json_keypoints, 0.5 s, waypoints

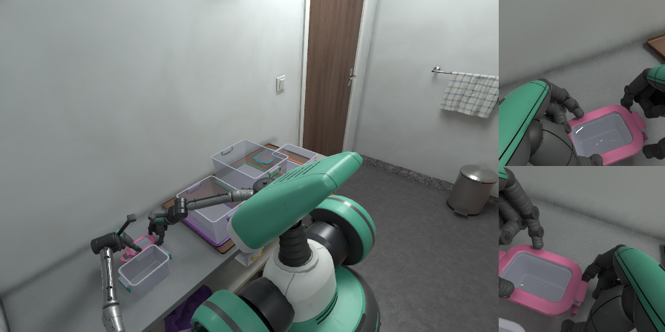R 690 95 32, 0 42 -91, 100 0 0, 33, tips 15 14 124, 15 80 125, 6 44 74, -10 40 66, -22 39 59. L 693 172 69, 1 -43 -90, -100 -2 0, 34, tips 16 -13 124, 15 -80 125, 6 -43 74, -10 -41 66, -21 -39 60. Base. Camera -167 347 866, 61 -58 -54, -71 -70 -6
{"right": {"points": [689.8, 44.6, 141.2, 663.7, 95.1, 32.2, 716.9, 94.9, 32.4], "thumb": [15.3, 13.6, 124.3], "index": [15.0, 79.8, 125.1], "middle": [6.0, 43.8, 74.2], "ring": [-9.7, 40.2, 66.3], "little": [-21.5, 38.6, 59.3]}, "left": {"points": [692.3, 223.9, 177.3, 666.2, 171.6, 69.1, 719.9, 172.4, 69.0], "thumb": [15.5, -13.0, 124.2], "index": [14.8, -79.9, 125.3], "middle": [6.1, -43.5, 73.8], "ring": [-9.7, -40.6, 66.2], "little": [-21.3, -39.1, 59.8]}, "base": [0.0, 0.0, 0.000]}

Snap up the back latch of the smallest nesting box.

{"right": {"points": [691.1, 44.4, 140.9, 670.5, 94.9, 32.0, 712.7, 94.7, 32.1], "thumb": [15.4, 21.3, 124.3], "index": [15.0, 71.4, 125.2], "middle": [6.3, 43.9, 74.2], "ring": [-10.3, 40.2, 66.2], "little": [-21.3, 38.5, 59.5]}, "left": {"points": [692.5, 222.9, 171.9, 666.8, 170.8, 63.6, 719.5, 171.6, 63.5], "thumb": [14.5, -14.0, 124.3], "index": [15.8, -80.0, 125.3], "middle": [6.1, -43.6, 73.6], "little": [-21.1, -39.1, 59.9]}, "base": [0.1, -0.1, 0.000]}
